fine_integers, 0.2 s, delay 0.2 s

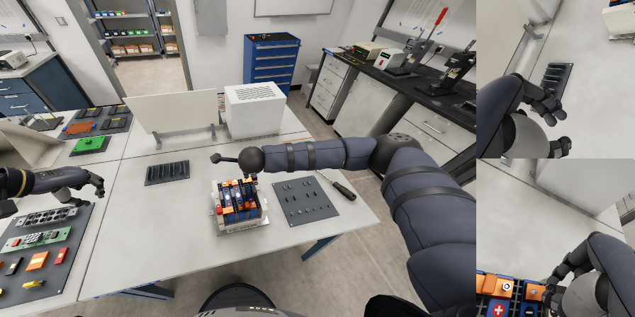R 520 -58 156, 0 0 -100, 98 -17 0, 0, tips 15 36 124, 16 56 125, 6 45 63, -10 43 56, -22 42 51. L 392 401 242, -1 0 -100, -82 57 0, 19, tips 15 -30 124, 24 -64 125, 7 -64 125, -10 -40 66, -22 -39 60. Base. Camera 129 -3 676, 67 -4 -74, -5 -100 0
52044,-5814,15587,24064,20179,-57,0,1527,3576,12399,1629,5573,12547,646,4543,6287,-1047,4253,5571,-2195,4181,5082,39235,40055,24239,14466,-27820,-37,1891,1514,-2976,12411,2371,-6368,12548,666,-6365,12499,-1025,-4016,6575,-2165,-3865,5981,0,0,0

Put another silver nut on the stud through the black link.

52114,-5465,13316,24052,20214,-36,0,1685,4701,12042,1780,4454,12168,644,4540,6270,-1071,4283,5541,-2152,4177,5078,39230,40002,24264,14466,-27820,-36,1922,1529,-2980,12412,2382,-6374,12490,659,-6287,12503,-1031,-4013,6564,-2138,-3859,5986,12,-1,1
